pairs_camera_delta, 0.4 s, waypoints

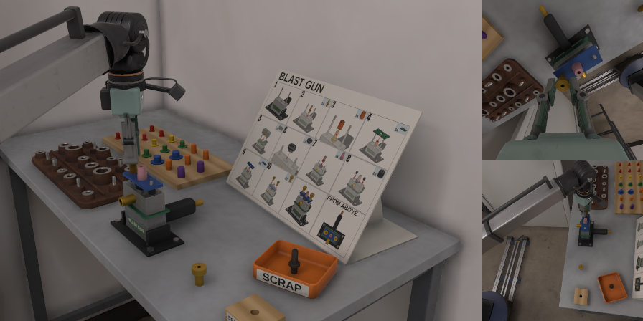R -210 -15 997, 0 93 37, 8 37 -93, 25. Camera 522, 1 -93 -37

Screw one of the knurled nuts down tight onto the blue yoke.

position x=-1 y=+0 z=-1 rotation rx=-0.2 ry=+28.4 rz=+11.4 grip=-25
